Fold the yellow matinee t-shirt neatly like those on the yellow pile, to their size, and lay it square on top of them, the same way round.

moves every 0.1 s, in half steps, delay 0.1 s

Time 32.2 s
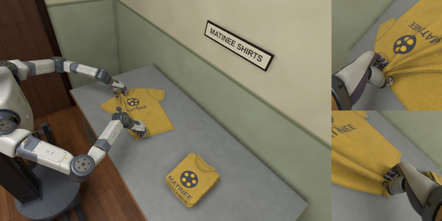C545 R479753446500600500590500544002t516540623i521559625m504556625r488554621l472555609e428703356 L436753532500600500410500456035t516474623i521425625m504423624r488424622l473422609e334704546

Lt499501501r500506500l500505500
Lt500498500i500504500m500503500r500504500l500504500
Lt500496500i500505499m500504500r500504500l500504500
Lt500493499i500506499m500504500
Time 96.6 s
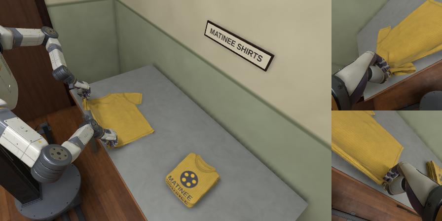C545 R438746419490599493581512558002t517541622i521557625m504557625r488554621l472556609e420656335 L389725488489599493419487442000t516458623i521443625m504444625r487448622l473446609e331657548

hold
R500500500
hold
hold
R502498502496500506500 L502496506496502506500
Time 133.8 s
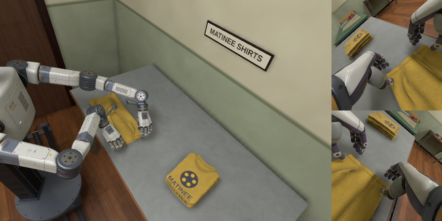C545 R450746423510599510571500430041t515519624i521575626m504575626r487575622l472577609e418692354 L481746443487599495464500593041t515481624i521425625m504425626r487425622l472423609e403687485

R499520503 L499520503
R499522503 L498524501
R499522503 L499522503
R499520503 L498520501
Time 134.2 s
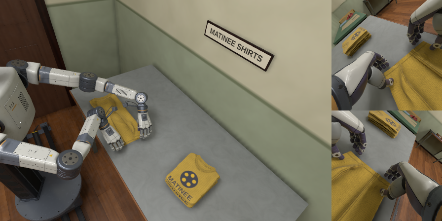C545 R450750423510599510571500430041t515519624i521575626m504575626r487575622l472577609e417695355 L481751443487599495463500593041t515481624i521425625m504425626r487425622l472423609e403689483

R500516500t500502500i500498500m500499500r500495500l500495500 L501516502t500499500i500501500m500501500r500504500l500504500
R499510503t500506499i500496499m500497499r500493500l500493500 L499510503t501494499i500503499m500502499r500506500l500506500
R497506503t501511498i500494499m500496499 L499504504t500496500i500504500m500504500r500504500l500504500
R497506503t501515497i500492498m500495498r500496500 L500504506i500502500m500501500r500503500l500503500
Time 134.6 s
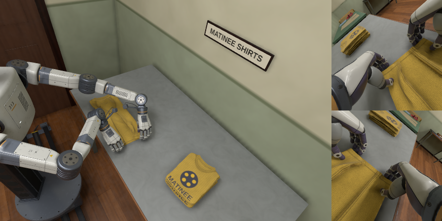C545 R450753424510599510571500430036t515522624i521572625m504573625r487570622l472572609e417696355 L480753444487599495464500593037t515479624i521427625m504426625r487429622l472427609e403689482

R499506503m500496499l500498500 L500504506t500492499i500504500m500502500r500502500l500502500
R498504501t500509498i500495499r500498500l500498500 L498504507t501486497i500507499m500504499r500504500l500503500
R497502503t500505499i500496500m500497500r500497500l500497500 L497504505i500507499m500505499l500503500
R497502503t500504499r500497500l500497500 L497504505t500491498i500506499m500505499r500503500l500503500
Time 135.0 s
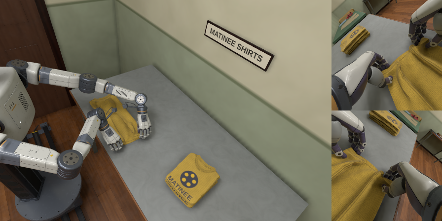C545 R449753424510599510571500430017t516535621i521565624m504569624r487567622l472569609e417696356 L480753445487599495464500593022t516469623i521433625m504430625r487432622l472430609e403690484

R497502503t500503500i500497500m500497500r500497500l500497500 L497502505t500494499i500505499m500504499r500503500l500504500
R497502503r500497500l500497500 L497500505r500503500
R495502504t500503500i500497500m500497500r500497500 L499500504t500496500i500504500m500503500r500503500l500503500
R495502506t500503499i500496499m500497500r500497500l501497500 L499502504t500497499m500503500r500503500l500503500
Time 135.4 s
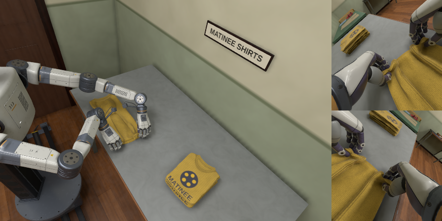C545 R448753425510599510571500430011t516538621i521563624m504566624r487563622l472565609e417696357 L480753446487599495463500593011t516462621i521438624m504434624r487436622l472434609e402690486

R495502506t500504499m500497500 L499502504t500497499i500503499m500503500r500503500l500503500
Ri500496499m500497500r500498500l500497500 L498500507t500496499i500504499m500504500r500503500l500503500
R497502503 L498500507
R497502503r500498500
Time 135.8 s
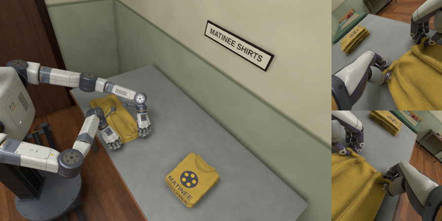C545 R448753426510599510571500430007t517540621i521561624m504563624r487561622l472562609e417696357 L479753447487599495464500593006t517460621i521440624m504437624r487439622l472438609e402690488

Rt500504499i499496499 Lt499496499i500504499m500503499r500502500l500502500
Rm500498500l500499500 Lr500502500
Rr500499500 Lr500502500
R499502503i500495499r500499500 L501502502t500495499l500501500
Rt500504499
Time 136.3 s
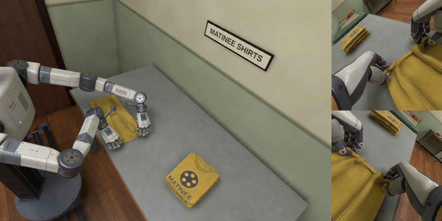C545 R447753426510599510571500430006t517540621i520560624m504562624r487559622l472561609e416697358 L479753447487599495463500593005t517460621i521441624m504439624r487441622l472440609e402690488

Rt500505499m501498500r500499500l500499500 Li500504499m500503500r500501499
Rr500499500 Li499505499r500502499l500501500
Ri500495499m500498500 Lt499495498
Rt500506498m500497499r500498500l501499500 Li500506499m500503499r500502500l501502500
Ri500494498 Lt500494498m500503499
Rl500499500
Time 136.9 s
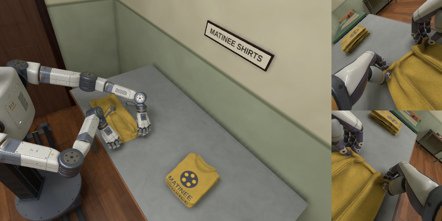C545 R447753426510599510571500430005t517540622i521560624m504560624r487557622l472559609e416697358 L479753447487599495463500593003t517459622i521441625m504441625r487445621l473443609e402690488

Rl500499500 Lm501504499l500501500
Li499506498r500501500
Lt499493498
Lm500503499
hold
Ll500501500
R500498500 L499498503t500492498i500507498m500504499
R500490500 L499490503r500501500
R499480503e505486503 L497480503t500492497
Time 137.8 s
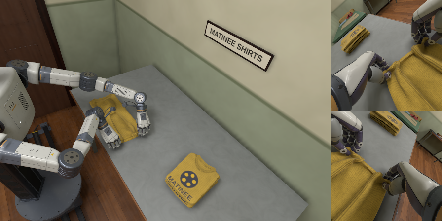C545 R447752426510599510571500430005t517540622i521559624m504560624r487557622l473558609e417696358 L479752448487599495463500593003t517459623i521441625m504441625r487446621l473444609e402690489

R497472505e507480502 L497472503t500491497i500508498m500504498r500502500l500501500
R494466508 L496466508e496478528
R494464508 L494464508l500501500
R493462511e510464512 L493460511i499508497m500504499l500501500
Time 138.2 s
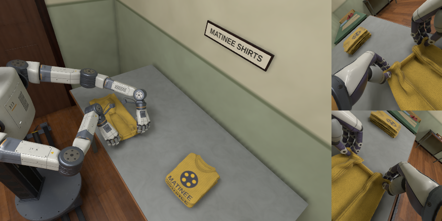C545 R446746428510599510571500430005t517540622i521559624m504560624r487557622l473558609e418693359 L478746449487599495463500593002t517459623i522441626m504442625r487447621l472445609e401687495

R492460513e513450515 L490462509i499509497
R492458513e513444515 L490458514
R488460514e510448518 L488460516t500490496r500501500l500501500
R489458518e508446518 L489458518m500504498
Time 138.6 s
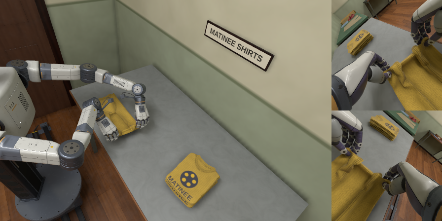C545 R444737430510599510571500430005t517540622i521559624m504560624r487557622l473558609e420682362 L476737452487599495463500593002t517459623i521442626m504443625r487448621l472446609e399683502

R488458521e506446519 L488458521
R486460521e504444526 L486460521
R486462523e502448525 L486462521
R486464523 L486464521
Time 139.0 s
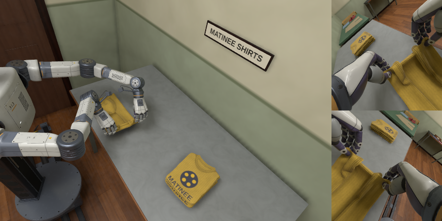C545 R441729435510599510571500430005t517540622i521559624m504560624r487557622l473558609e421671367 L474729456487599495463500593002t517459623i521442626m503443625r487448621l472446609e397679509

R488468521 L486468521
R489474518 L487474519
R491476518e495436523 L491476518e496494514
R491484511e495434518 L493484513e495494512
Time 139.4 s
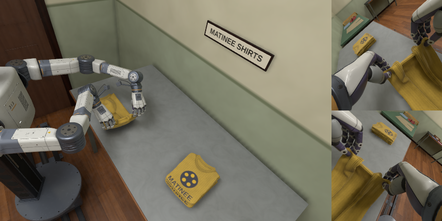C545 R439723439510599510571500430005t517540622i521559624m504560624r487557622l473558609e421664371 L471723460487599495463500593002t517459623i521442626m503443625r487448621l472446609e395677513

R495490506
hold
hold
hold
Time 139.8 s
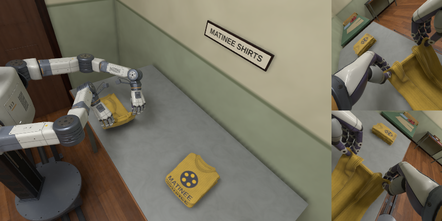C545 R438722440510599510571500430005t517540622i521559624m504560624r487557622l473558609e420660372 L471722461487599495463500593002t517459623i521442626m503443625r487448621l472446609e395676514

hold
hold
hold
L500500500 B498504500
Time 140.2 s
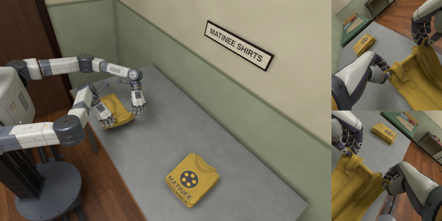C545 R438722440510599510571500430005t517540622i521559624m504560624r487557622l473558609e420660372 L471722461487599495463500593002t517459623i521442626m503443625r487448621l472446609e395676514

B494512500
B487524500
B481535500
B477544501
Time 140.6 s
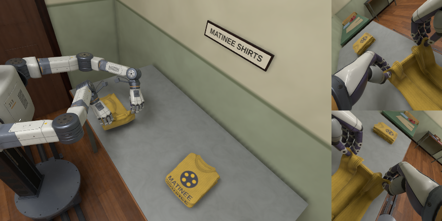C545 R433722447510599510571500430005t517540622i521559624m504560624r487557622l473558609e414660380 L465722468487599495463500593002t517459623i521442626m503443625r487448621l472446609e389676522

B473551501
B470556500
B469558500
B469557500
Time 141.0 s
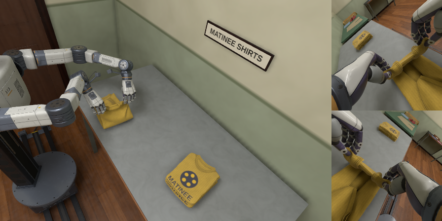C545 R417722469510599510571500430005t517540622i521559624m504560624r487557622l473558609e399660401 L450722490487599495463500593002t517459623i521442626m503443625r487448621l472446609e374676543

B470554501
B473549500
B479541500
B483533500
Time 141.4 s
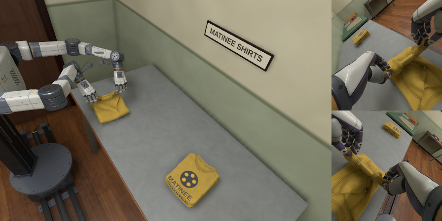C545 R403722489510599509571499430005t517540622i521559624m504560624r487557622l473558609e385660421 L435722510487599495463500593002t517459623i521442626m503443625r487448621l472446609e359676563

B488523500
B494511500
hold
hold
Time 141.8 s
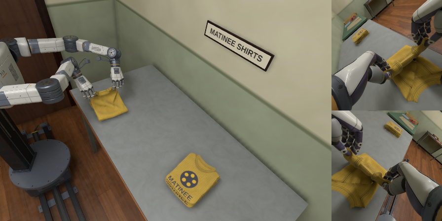C545 R399722495510599509571499430005t517540622i521559624m504560624r487557622l473558609e381660427 L431722516487599495463500593002t517459623i521442626m503443625r487448621l472446609e355676569

hold
hold
hold
hold
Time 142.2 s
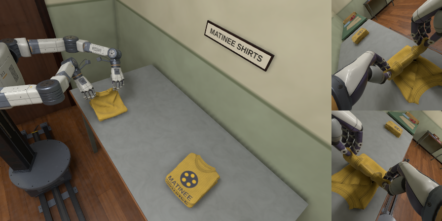C545 R399722494510599510571500430005t517540622i521559624m504560624r487557622l473558609e381660426 L431722515487599495463500593002t517459623i521442626m503443625r487448621l472446609e355676568

hold
hold
hold
hold
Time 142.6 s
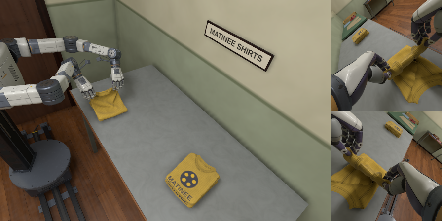C545 R399722494510599510571500430005t517540622i521559624m504560624r487557622l473558609e381660427 L431722515487599495463500593002t517459623i521442626m503443625r487448621l472446609e355676568

R500506500 L500506500
R500514500497500499500 L500514500497500499500
R501520502 L501520502
R499522503497500499500 L501520504497500499500
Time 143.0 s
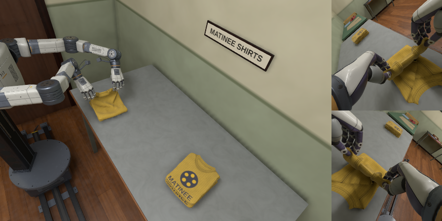C545 R399724494510599509571499430005t517540622i521559624m504560624r487557622l473558609e381661427 L431724515488599494463501593002t517459623i521442626m503443625r487448621l472446609e355678569

R499522503497500499500 L499522504497500499500
R499524504497500497500 L497526505497500497500
R500528506 L497530505
R498532507497500499500 L500530506497500497500
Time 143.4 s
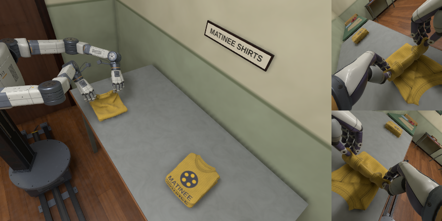C545 R399730495512599507571496430005t517540622i521559624m504560624r487557622l473558609e381664430 L431730516489599492463503593002t517459623i521442626m503443625r487448621l472446609e354681570

R498532507497500497500 L498532507
R497530509497500497500 L498530507495500497500
R493532513495500497500 L495532510495500497500
R492534515495500497500e494540521 L492534515495500497500
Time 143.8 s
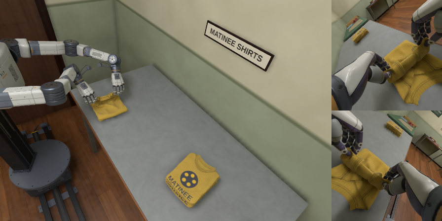C545 R399736497513599504571493430005t517540622i521559624m504560624r487557622l473558609e380669434 L431736518491599489463507593002t517459623i521442626m503443625r487448621l472446609e352686571

R491532519497500497500e492556521 L490534520495500497500e484518516
R491530519497500497500e490556520 L488530523495500497500e483512518
R490524520497500497500e488542523 L489524518497500497500
R489522518497500497500e488536523 L488522516497500497500
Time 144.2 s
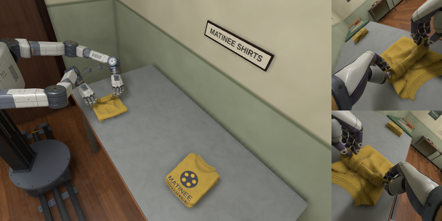C545 R397743501515599501571490430004t517540622i521559624m504560624r487557622l473558609e378679438 L428743522493599486464510593002t517459623i521442626m503443625r487448621l472446609e349689574

R491518518497500497500e489530518 L491518518
R492516515e490526520 L491516518497500499500
R492512513497500499500e490522516 L492512515
R493508513e490522516 L493510513497500499500
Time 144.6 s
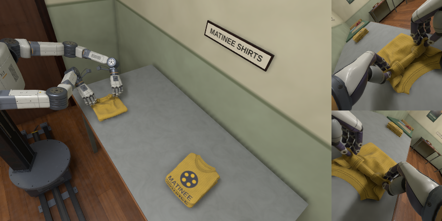C545 R395746504517599499571487431004t517540622i521559624m504560624r487557622l473558609e376685442 L427746525494599484464513592002t517459623i521442626m503443625r487448621l472446609e346691577

R493508513e491520511 L495508510
R495506510499500498500e492518509 L495506510
hold
hold
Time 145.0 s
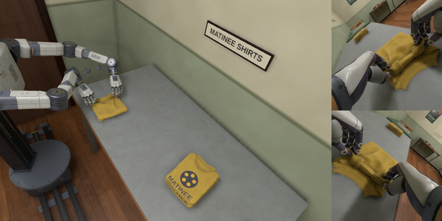C545 R394747506518598499571486431004t517540622i521559624m504560624r487557622l473558609e374688444 L426747527495598483464514592002t517459623i521442626m503443625r487448621l472446609e345692578

R500500500
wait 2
R501500497 L501500497
R505500494e500512492 L505500494
R508500491e500518487 L508500491
